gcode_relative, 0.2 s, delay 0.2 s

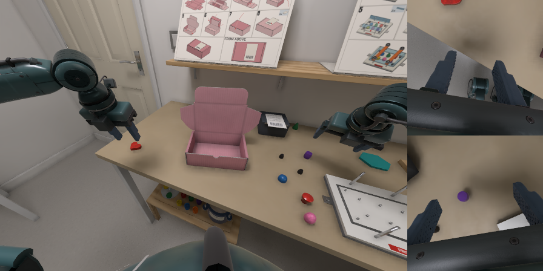R 484 -404 122, 47 -28 -84, -54 -84 -2, 97. L 432 268 146, 25 -1 -97, 0 -100 1, 50. Base. Camera 115 6 411, 78 6 -62, 7 -100 0

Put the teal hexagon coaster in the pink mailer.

T1 G91 G1 X-7.6 Y-45.8 Z-6.4 A0.4 B1.9 C-5.1 S104.6
